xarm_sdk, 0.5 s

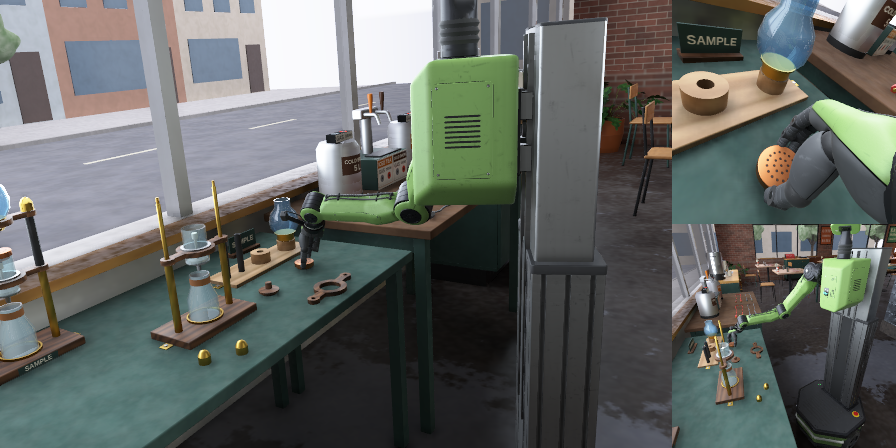R 519 -522 24, 21 3 -98, 18 -98 0, 50, tips 15 12 124, 24 77 126, 6 78 125, -10 42 58. Base. Camera 31 1014 595, 23 -93 -28, -97 -22 -7
arm.set_servo_cartesian([518.6, -521.7, 24.0, 179.9, -12.0, 10.4])
arm.set_gripper_position(444)
arm.move_thumb(14.8, 12.4, 124.4)
arm.move_index(23.8, 77.3, 125.6)
arm.move_middle(6.3, 77.9, 125.2)
arm.move_ring(-10.4, 41.5, 58.4)
base.move(0.0, 0.0, 0.0)

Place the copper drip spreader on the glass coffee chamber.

arm.set_servo_cartesian([531.5, -504.1, 90.9, 179.7, -11.2, 8.6])
arm.set_gripper_position(312)
arm.move_thumb(16.1, 30.9, 121.9)
arm.move_index(22.6, 67.7, 124.3)
arm.move_middle(6.2, 68.7, 123.2)
arm.move_ring(-10.4, 42.4, 55.9)
